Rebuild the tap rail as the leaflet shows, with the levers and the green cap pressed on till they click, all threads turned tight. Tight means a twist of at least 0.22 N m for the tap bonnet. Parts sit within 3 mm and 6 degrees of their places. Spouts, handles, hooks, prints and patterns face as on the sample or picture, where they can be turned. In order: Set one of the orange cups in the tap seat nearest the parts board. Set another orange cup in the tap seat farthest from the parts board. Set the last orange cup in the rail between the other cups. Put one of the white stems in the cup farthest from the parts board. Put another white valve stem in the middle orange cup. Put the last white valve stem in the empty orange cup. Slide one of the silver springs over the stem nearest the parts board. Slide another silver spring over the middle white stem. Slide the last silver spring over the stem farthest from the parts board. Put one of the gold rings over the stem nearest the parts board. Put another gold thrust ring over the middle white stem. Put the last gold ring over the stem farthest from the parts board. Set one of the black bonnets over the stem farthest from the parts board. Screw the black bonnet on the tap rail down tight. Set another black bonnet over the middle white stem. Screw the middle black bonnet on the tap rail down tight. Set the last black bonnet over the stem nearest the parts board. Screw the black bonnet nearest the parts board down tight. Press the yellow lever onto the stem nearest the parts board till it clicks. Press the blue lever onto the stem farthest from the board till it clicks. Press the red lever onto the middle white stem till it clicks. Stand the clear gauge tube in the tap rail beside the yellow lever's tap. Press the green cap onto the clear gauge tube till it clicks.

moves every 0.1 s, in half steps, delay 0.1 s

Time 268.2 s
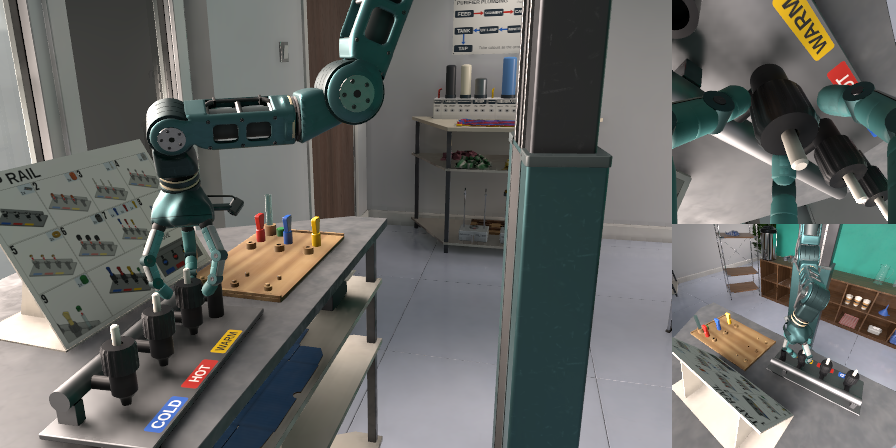C517 R440586455511595472532470410051t500466652i529517653m471517652e503516472

R498500496501390502500
R499500498500398500500t500502500i497498500m502499500
R498500501500438500500t500504500i495497500m504498500
R498500501500478500500
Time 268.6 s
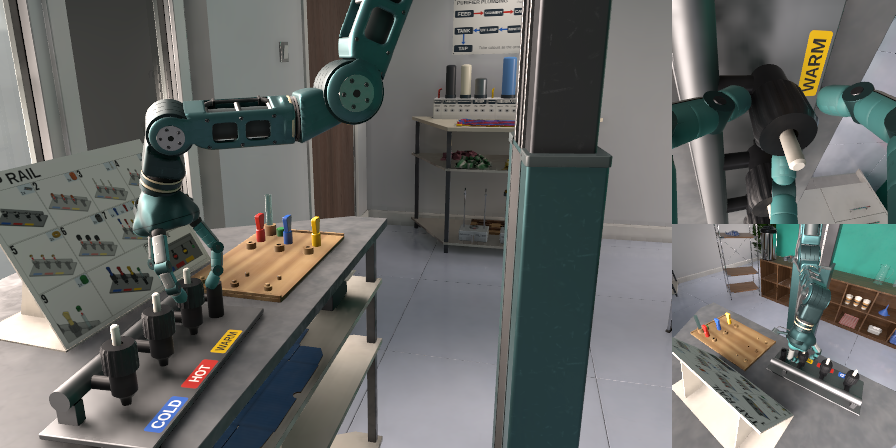C517 R440586455526596485582470451047t500468652i527516653m472516652e503516472

Rt500504500i495497500m504498500
Rt500504500i495497500m504498500
Rt500504500i499500500m504498500
Rt500502499i496498498m503498499
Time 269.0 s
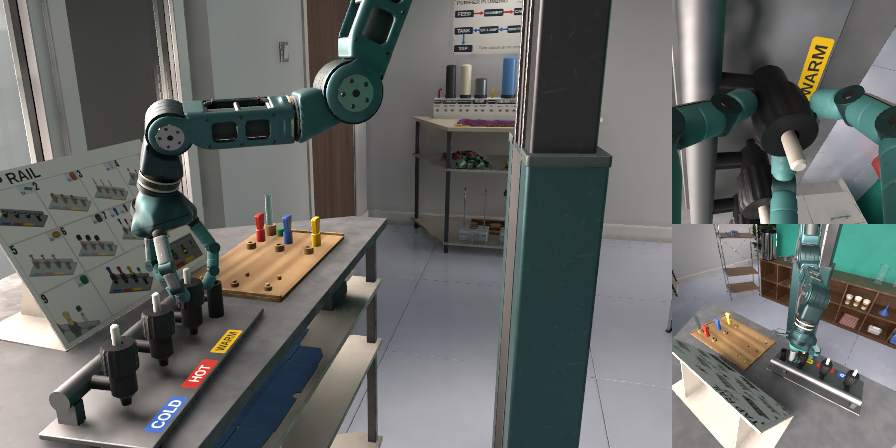C517 R440586455526596486583470452041t500472652i524514653m475515653e503516472

Rt500508497i488493494m511494495
Rt500511496i483490492m515491493
Rt500511496m516491493
R501498502500508500500t500512495i482489492m517490492
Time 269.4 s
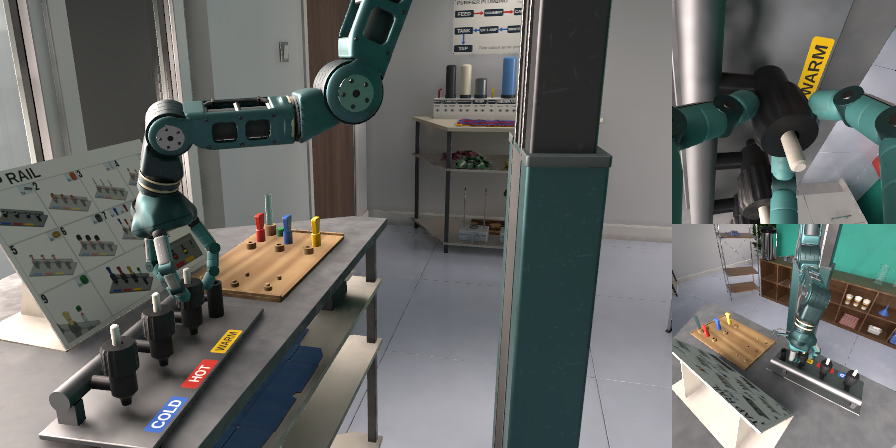C517 R440586455526596486583470452038t500473652i523514652m476514652e503516472

R503498501500546500500t500514494i480488490m519489491
R504498503500588500500t500515494i479488490m520489490
R505498502500606500500
R505498502500610500500
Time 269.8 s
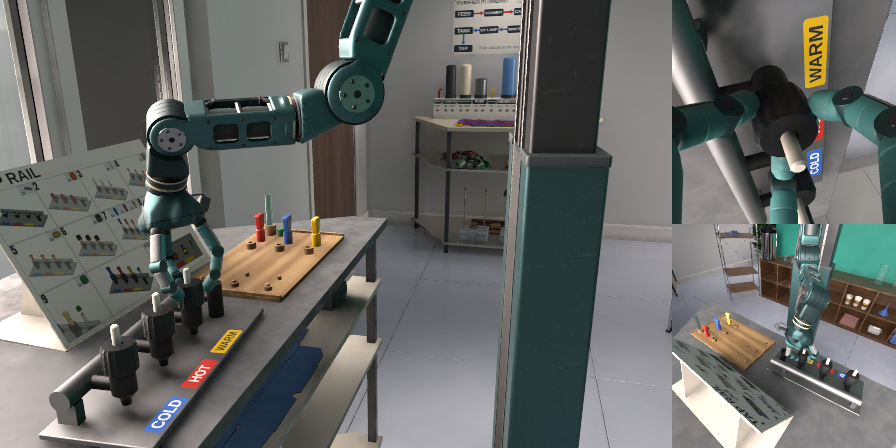C517 R440586455514596474546471416037t500473652i523513652m476514652e503516472

R504498500500610500500
R504498500500610500500
R504498498500610500500
R504498498499608498500
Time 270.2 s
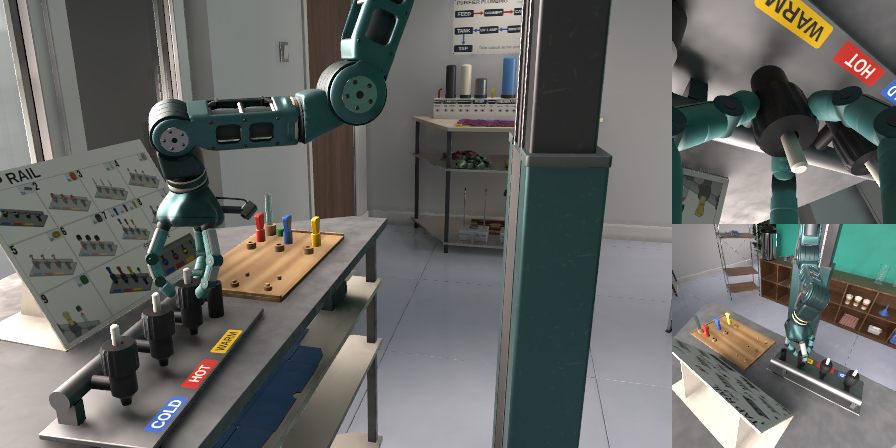C517 R441586455490596473469471410037t500473652i523513652m476514652e504516472

R503498496499610498500
R503498496500610500500
R501498497500610500500
R500500496500610500500
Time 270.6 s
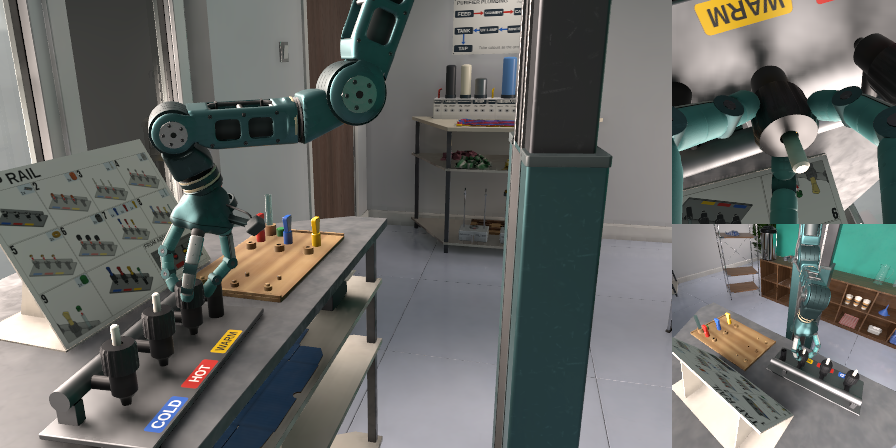C517 R441586455473596489412471462037t500473652i523513652m476514652e504516472

R498500496500610500500
R498498496501610502500
R498498496501612502500
R496500497498612501500
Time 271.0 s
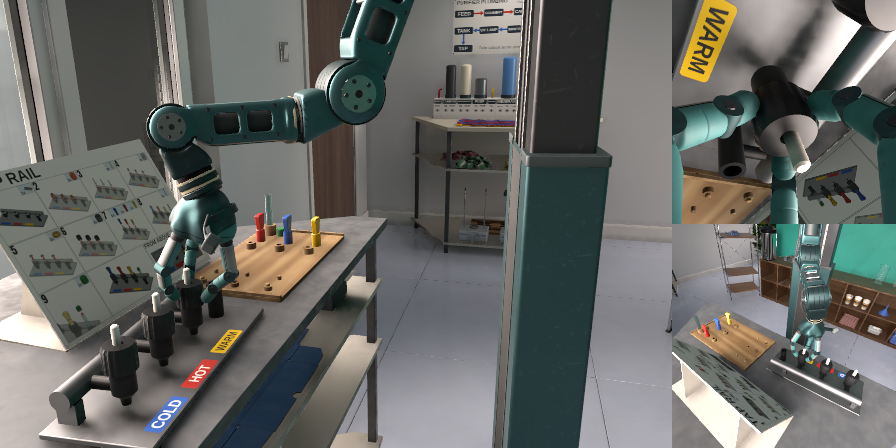C517 R441586454474596513413471539037t500473652i523513652m476514652e503516471

R496500497498610501500
R496498500501610502500
R496500500501610502500
R496500500500602500500
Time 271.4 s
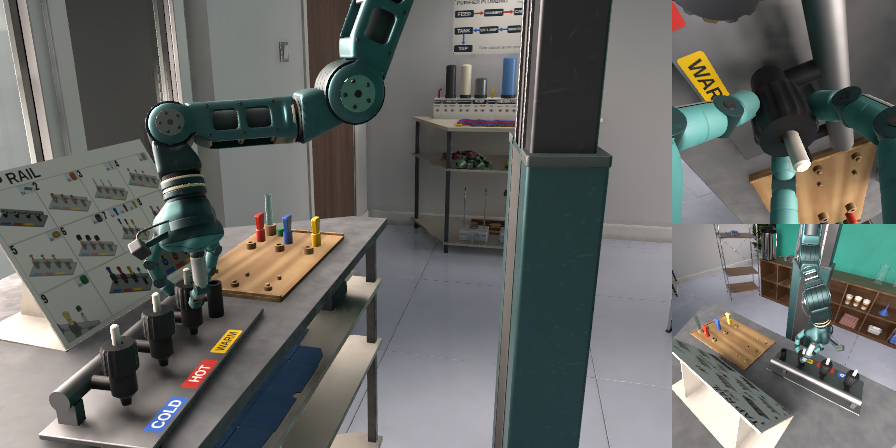C517 R440586454491596528470471591037t500473652i523513652m476514652e503516471

R498498501500564500500
Rt500512495i483490492m517490492
R501500502501504502500t500510496i486492494m514492494
hold
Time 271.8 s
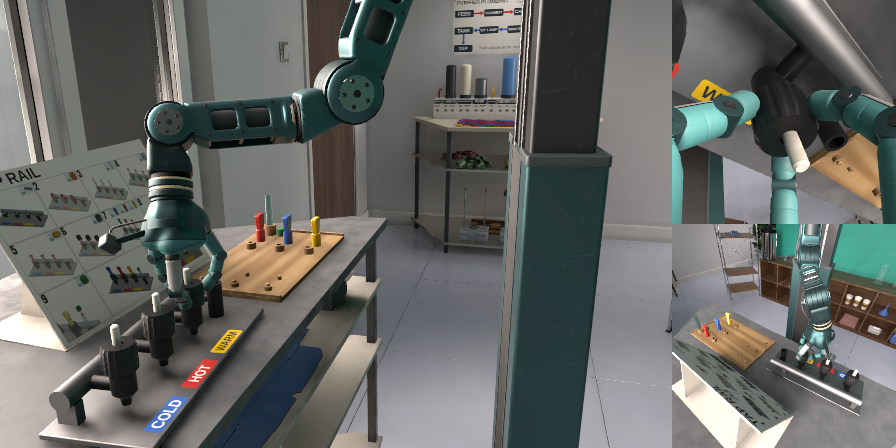C517 R440586454499596529498471596038t500473652i523513652m476514652e503516471

Rt500512496i484491493m516491493
Rt500513495i482489492m518490492
Rt500515494i480488490m520489490
hold
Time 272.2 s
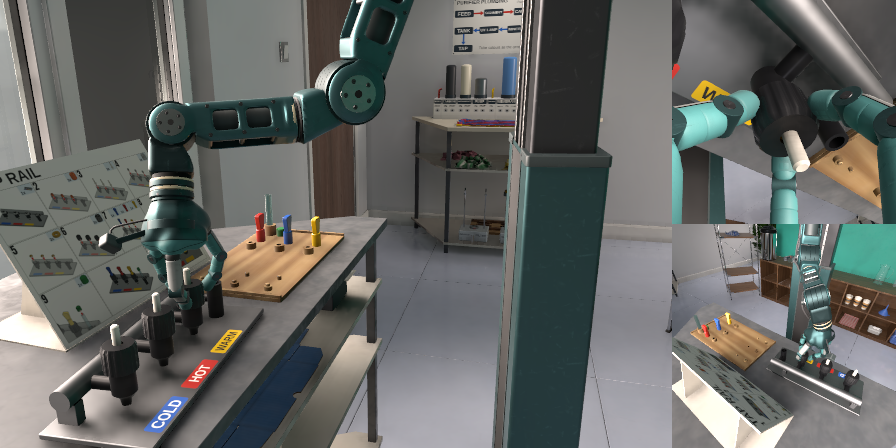C517 R440586454499596529498471596037t500473652i523513652m476514652e503516472

R502500504t500513495i482489492m517490492
Rt500515494i480488490m519489490
hold
hold
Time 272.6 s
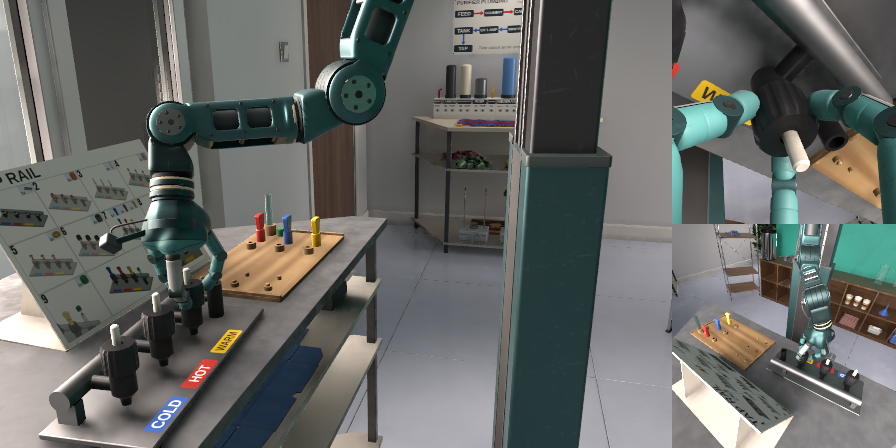C517 R440586454499596529498471596037t500473652i523513652m477514652e504516472

Rt500508497i490494496m510494496
Rt500499500i499500500m500500501
Ri501500500m499501500
Rt500499500i501501500m499501500
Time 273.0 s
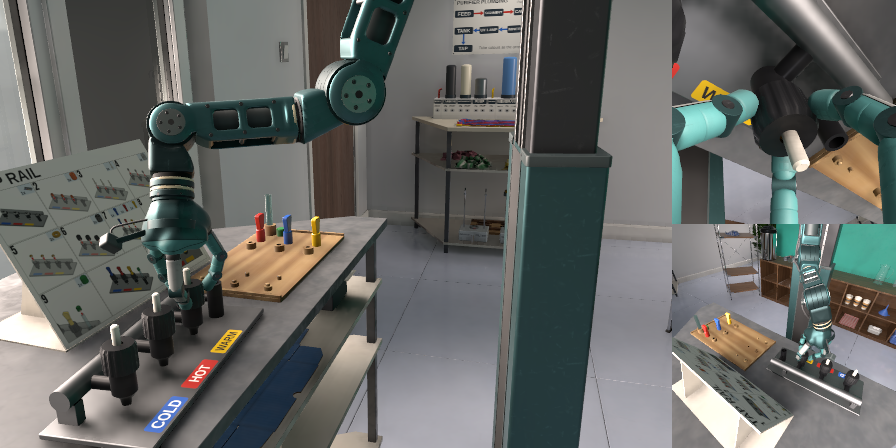C517 R440586454499596529498471596040t500471652i524514653m475514653e504516472

Rt500499500i502501500m498501500
R501500502t500498500i502501500m498501500
Rt500497500i503502500m497502500
Rt500497500i502501500
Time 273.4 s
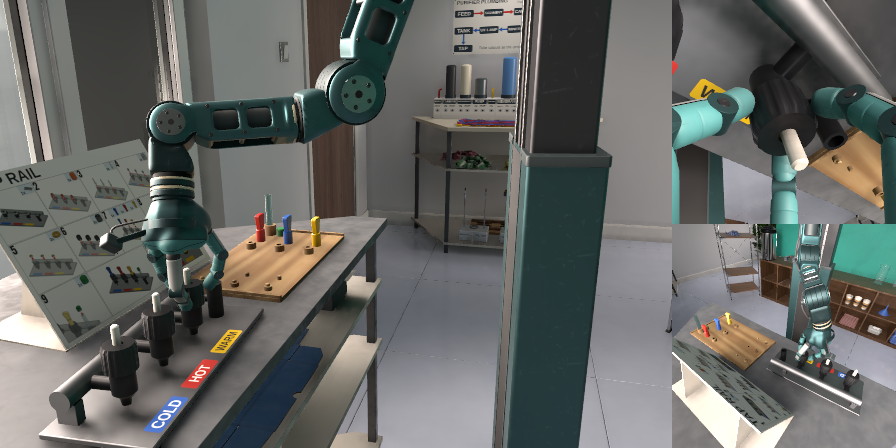C517 R440586455499596529498471596045t500468652i526515653m473515652e504516472

hold
Rt500500499i502501500
R500500500500476500500t500501500m499501500
R503500501500432500500t500500501
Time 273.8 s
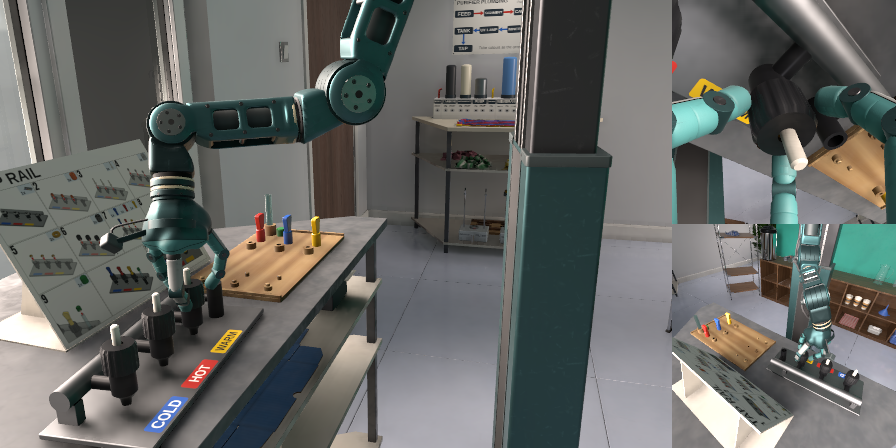C517 R440586455497596529491471595049t500467652i528516653m472516652e503516472

R504500503500404500500t500499501
R504500503500396500500
R504500503500394500500
R503500501499394498500
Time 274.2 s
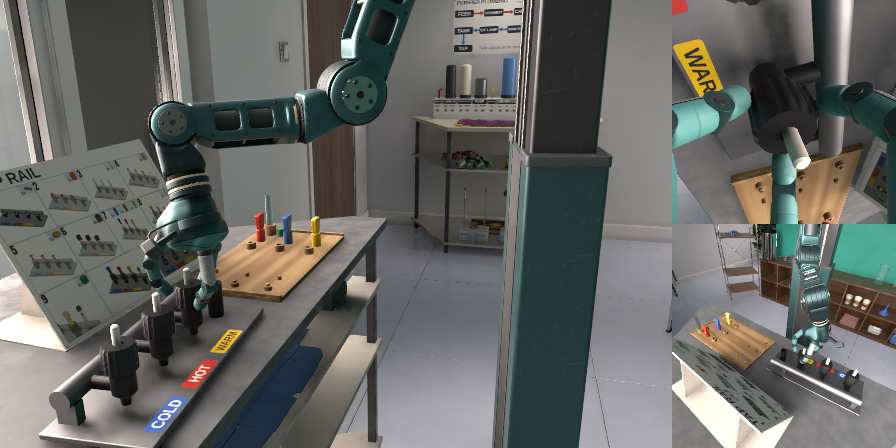C517 R441586455477595519428470563051t500466653i529517653m471517652e504516472

R501498502499394498500
R499498503500396500500
R499500503500396500500
R499500503500394500500
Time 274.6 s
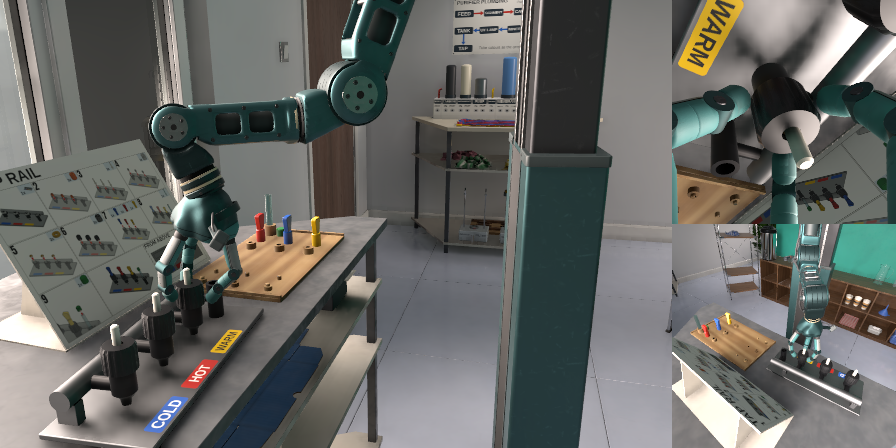C517 R441586455471596497405471492051t500466653i529517653m471517652e504516472

R497500504500394500500
R496500502500394500500
R496500502500394500500
R498500501500394500500
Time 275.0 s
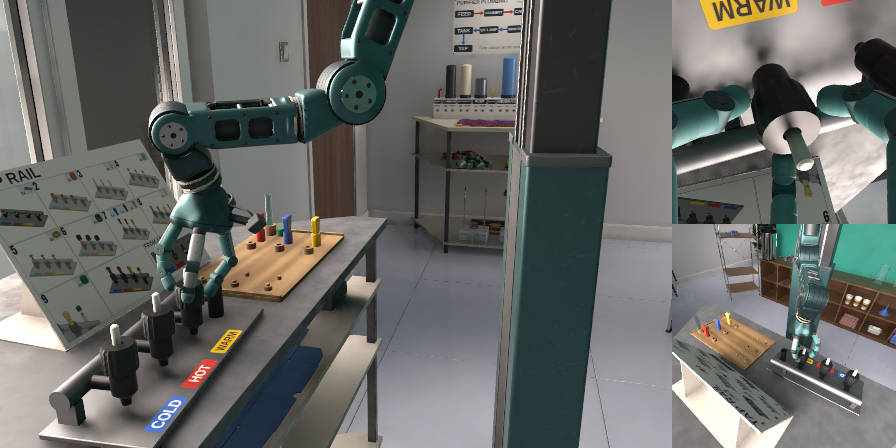C517 R440586456482596477439470426051t500466653i529517653m471517652e504516472

R497500499500394500500
R497500499500396500500
R497500499501396502500
R497500499501394502500
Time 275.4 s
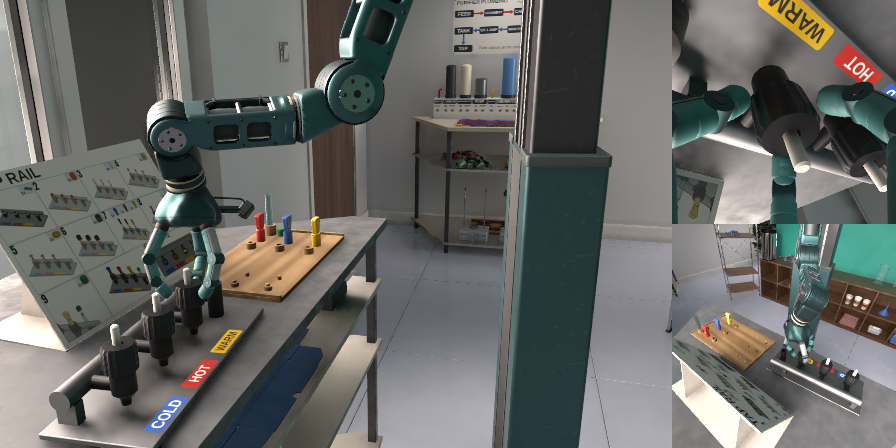C517 R440586455503595470511470405051t500466653i529517653m471517652e503516472

R500500500502418499500t500505500i495497500m504498500
R500500500500460500500
Rt500505500i495497500m504498500
Rt500505500i495497500m504498500
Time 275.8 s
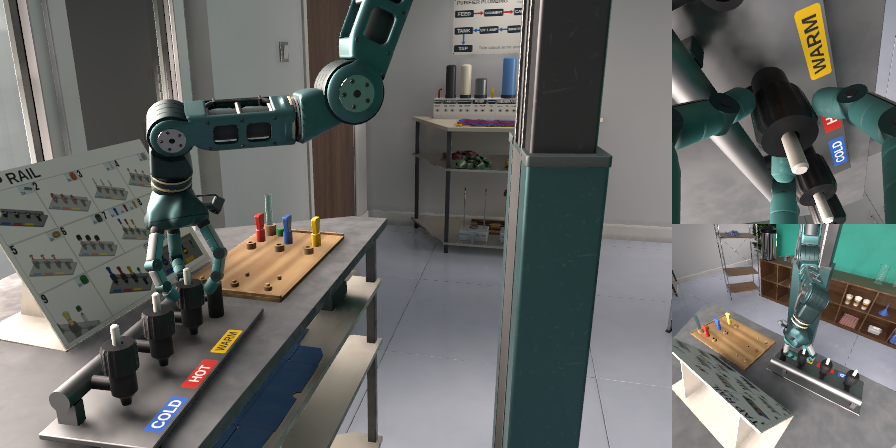C517 R440586455514596474545471416042t500471653i525514653m474515652e503516472

Rt500505500i499499500m501500500
Rt500503499i496498498m504498499
Rt500508496i488493494m512493495
Rt500514494i480489490m520489491
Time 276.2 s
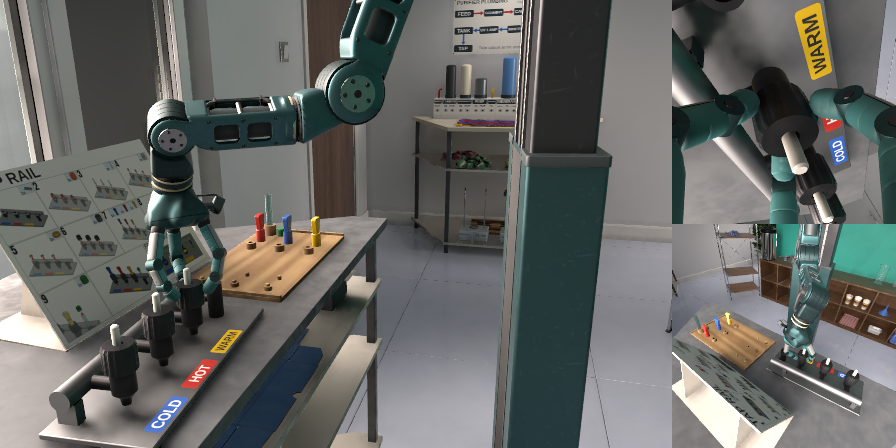C517 R440586455514596474545471416040t500473652i524514653m475515653e503516472

R503500501500524500500t500516493i478488489m522488489
R504498500500566500500i479488490m521488490
R504498500500596500500
R504498500500604500500
